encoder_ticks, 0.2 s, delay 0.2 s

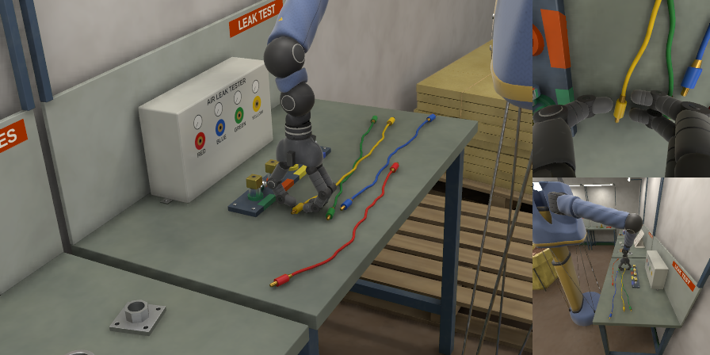R joints 79 31 -124 107 -51 -19 -8, 588 -129 6, 0 6 -100, -98 18 1, 25, tips 0 -24 158, 15 23 160, -15 23 160. Torso joints 935. Base. Camera 142 1365 852, 30 -85 -44, -95 -30 -7
2950,2402,641,3269,1466,1832,1957,25,0,-24,158,15,23,160,-15,23,160,935,0,0,2048

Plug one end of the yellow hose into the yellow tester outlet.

2944,2401,640,3261,1472,1828,1951,26,0,-24,158,15,23,161,-15,23,160,934,0,0,2048
